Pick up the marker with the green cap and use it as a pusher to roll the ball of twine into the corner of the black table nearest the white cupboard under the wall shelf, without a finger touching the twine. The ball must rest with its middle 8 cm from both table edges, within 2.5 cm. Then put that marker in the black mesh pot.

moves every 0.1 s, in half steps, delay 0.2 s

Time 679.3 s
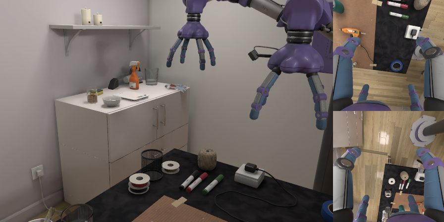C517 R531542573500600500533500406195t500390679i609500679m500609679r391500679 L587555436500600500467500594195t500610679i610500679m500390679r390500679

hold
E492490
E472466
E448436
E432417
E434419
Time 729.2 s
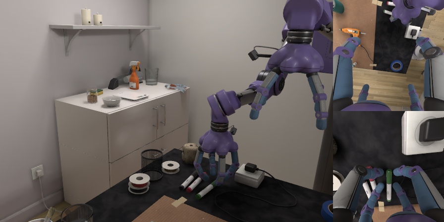C517 R549630476500600500509500400046t500467678i533500679m500532679r467500678 L587555436500600500466500594195t500610679i610500679m500390679r390500679

hold
R500504500498498500500
R500506498498496502500
R500508498500496502500
R499508496500498500500
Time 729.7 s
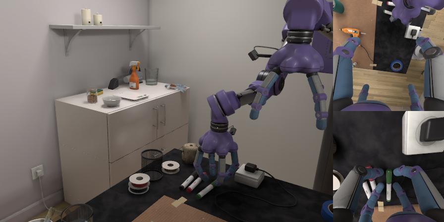C517 R549631476500600500510500401046t500467678i533500679m500532679r467500678 L587555436500600500467500594195t500610679i610500679m500390679r390500679

R498508498
R500508500
R502508500
R500510500
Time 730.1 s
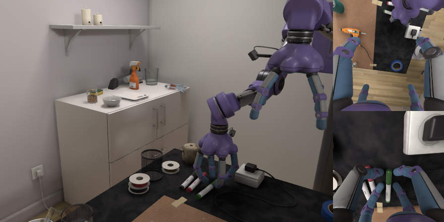C517 R548633475500600500511500401046t500467678i533500679m500532679r467500678 L587555436500600500466500594195t500610679i610500679m500390679r390500679

R500510500
R500508500
R500508500
R500508500
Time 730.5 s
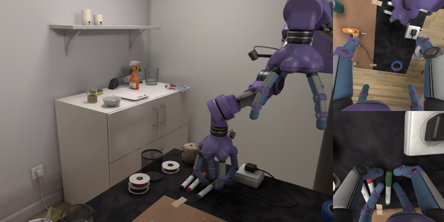C517 R549634475500600500511500401046t500467678i533500679m500532679r467500678 L587555436500600500466500594195t500610679i610500679m500390679r390500679

R500506500
R500508502
R500500500m500501500
hold
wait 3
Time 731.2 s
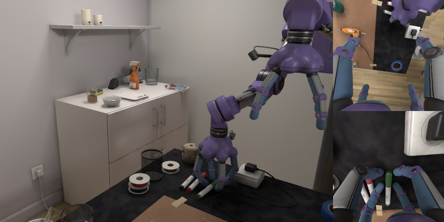C517 R549635475500600500511500401046t500467678i533500679m500533679r467500678 L587555436500600500467500594195t500610679i610500679m500390679r390500679

hold
R500502502
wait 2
Rt500504500i495500500m500495500r504500500
R502504502
Rr504500500
Rt500504500i495500500m500495500r504500500
R502506502i496500500m500495500r504500500
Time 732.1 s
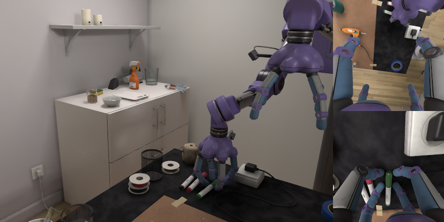C517 R549635475500600499511499401039t500471678i529500679m500529679r470500679 L587555436500600500466500594195t500610679i610500679m500390679r390500679

Rt500504500i496500500r504500500
Rt500504500i496500500m500495500r504500500
Ri496500500m500495500r504500500
Rt500502499i496500498m500496498r504500498
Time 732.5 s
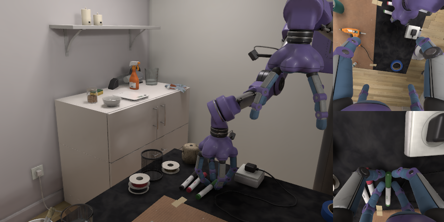C517 R549635475500600499511499401030t500475679i525500679m500525679r474500679 L587555436500600500466500594195t500610679i610500679m500390679r390500679

Rt500508496i487500493m500487493r513500493
Rt500515492i478500487m500478487r522500487
R502504500t500516491i476500486m500476486r524500486
Rr523501487
Ri478498487m499478487
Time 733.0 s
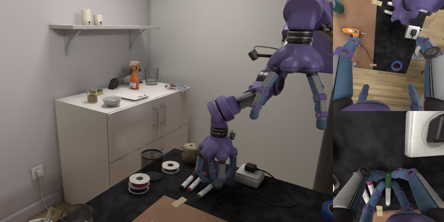C517 R549635476500600500511500401024t500478678i522501677m501521678r477499677 L587555436500600500467500594195t500610679i610500679m500390679r390500679

hold
hold
R500490500
R500478500
R498460498
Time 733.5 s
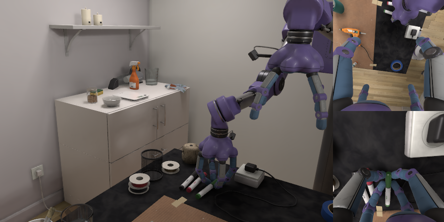C517 R549635476500600500511500401023t500478677i522501677m501521677r478499677 L587555436500600500466500594195t500610679i610500679m500390679r390500679

R500446500500504500500
R499438504496514501500i478497487m498478487r521503488
R500438510493526505500
R498438518488542506500
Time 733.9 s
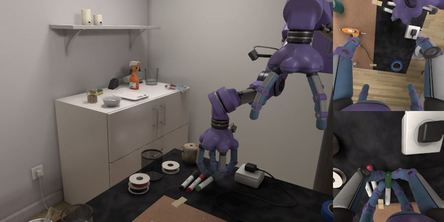C517 R549624476499600498507498400023t500478677i522501677m501521677r478499677 L587555436500600500466500594195t500610679i610500679m500390679r390500679

R495438521484556507500
R494446525480564508500
R496454526476568505500
R496462526475568502500
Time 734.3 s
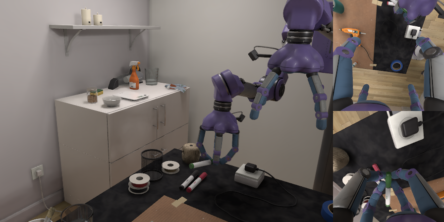C517 R548612480491599489471486405023t500478677i522501677m501521677r478499677 L587555436500600500467500594195t500610679i610500679m500390679r390500679

R494470527475566502500
R496482528473566500500
R496488526470566497500
R496494526468564495500
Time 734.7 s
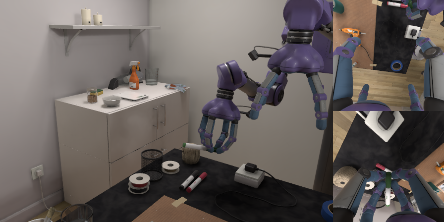C517 R547605485481595477431470435023t500478677i522501677m501521677r478499677 L587555436500600500466500594195t500610679i610500679m500390679r390500679

R496498526466562494500i478496487m497478487r521504488
R496500526465560492500
R496500526463560491500
R496500526461558489500
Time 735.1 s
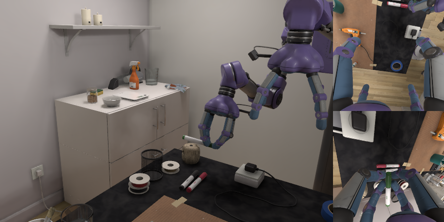C517 R546604490471589465409463481023t500478677i522501677m501521677r478499677 L587555436500600500466500594195t500610679i610500679m500390679r390500679

R496500526460558487500
R494498525458556484500
R496496526457554484500
R496490528455552483500
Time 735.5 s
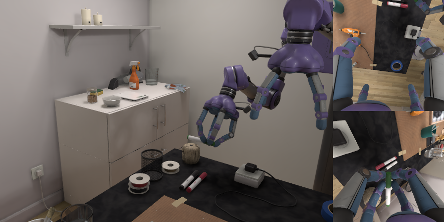C517 R544603495462581455408474531023t500478677i522501677m501521677r478499677 L587555436500600500467500594195t500610679i610500679m500390679r390500679

R496488526453550481500
R496486526452548479500
R496484526452546477500i478495487
R497484522457540480500
